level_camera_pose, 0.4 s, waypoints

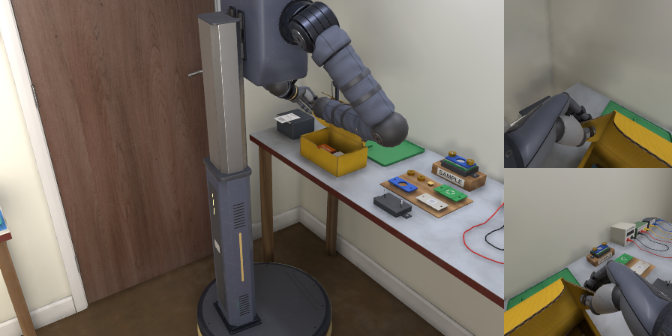R 359 744 1610, 27 69 67, 93 -2 -36, 0, tips 15 39 125, 21 53 124, 3 52 125, -13 51 122, -28 50 109. L 231 746 1823, 72 69 -7, -12 2 -99, 0, tips 15 -39 124, 20 -52 126, 4 -53 124, -13 -53 122, -27 -49 109. Base. Camera 911, -2 48 88, 100 4 0
R590686653527569567593498464000t500500500i500500500m500500500r500500500l500500500 L558686706572569493488502401000t500500500i500500500m500500500r500500500l500500500 B500500500

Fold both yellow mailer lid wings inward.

R586686654536569563587498451000t500499500i500501500m500501500r500501500l500501500 L558687702572569502502502400000t500501500i500499500m500499500r500499500l500499500
